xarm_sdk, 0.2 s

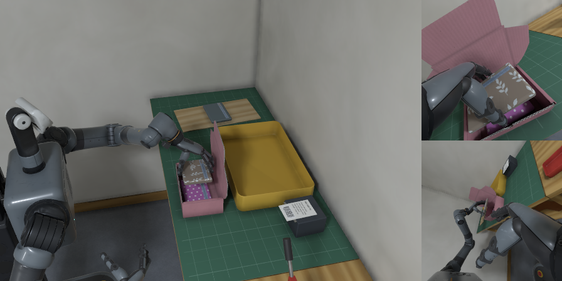R 266 -305 935, -10 98 16, 95 15 -29, 96, tips 17 -13 122, 29 106 123, 6 107 125, -18 107 121. L 579 36 886, -2 -21 -98, -99 15 -2, 96, tips 17 11 122, 29 -108 122, 6 -108 123, -18 -106 121. Base. Camera 266 -1124 1912, 25 77 -59, 95 -31 0
right.set_servo_cartesian([265.8, -304.5, 935.5, -61.2, -70.9, -21.4])
right.set_gripper_position(850)
right.move_thumb(16.9, -12.8, 121.9)
right.move_index(29.1, 106.0, 123.5)
right.move_middle(5.6, 107.0, 124.6)
right.move_ring(-18.0, 106.8, 121.1)
left.set_servo_cartesian([579.2, 35.7, 886.2, -179.1, -12.1, -98.8])
left.set_gripper_position(850)
left.move_thumb(16.9, 11.1, 122.0)
left.move_index(29.3, -107.9, 122.4)
left.move_middle(5.6, -107.6, 123.3)
left.move_ring(-17.9, -106.4, 121.0)
base.move(0.0, 0.0, 0.0)

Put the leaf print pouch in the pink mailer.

right.set_servo_cartesian([266.0, -304.4, 935.4, -61.2, -70.8, -21.4])
right.move_thumb(16.8, -12.7, 121.9)
right.move_index(29.1, 105.9, 123.5)
left.set_servo_cartesian([586.5, 32.2, 872.1, -179.1, -12.1, -98.8])
left.set_gripper_position(773)
left.move_thumb(16.4, 1.4, 124.2)
left.move_index(29.2, -97.4, 125.6)
left.move_middle(5.6, -105.8, 123.7)
left.move_ring(-18.9, -102.4, 122.0)
